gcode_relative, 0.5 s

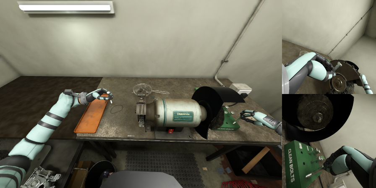R 399 -535 113, 56 1 -83, 71 51 48, 0, tips 12 35 103, 17 41 104, 3 50 107. L 429 173 218, -41 -91 -1, -91 41 0, 3, tips 14 -32 104, 19 -47 105, 3 -48 105. Base. Head 2 40. Camera 102 3 551, 73 2 -68, 3 -100 0

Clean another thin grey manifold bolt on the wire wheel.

T2 G91 G1 X0.0 Y0.0 Z0.0 A0.0 B0.0 C0.0 S0.0
